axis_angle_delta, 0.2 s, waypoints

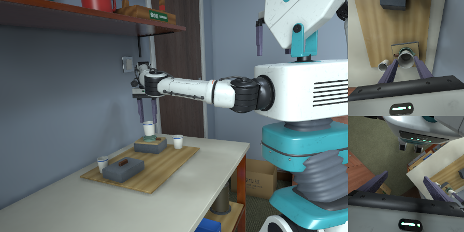R 300 -52 1255, 0 0 -100, 0 100 0, 128. L 543 482 962, 0 0 -100, 56 83 0, 59. Base. Camera -635 627 1246, 95 -22 -22, -24 -97 -7

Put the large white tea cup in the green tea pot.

right position: 0.0 0.0 0.0
left position: 0.0 0.0 -4.0; rotation: 0.35 -0.92 0.15 0.2; gripper: 5.1
base: 0.0 0.0 0.0
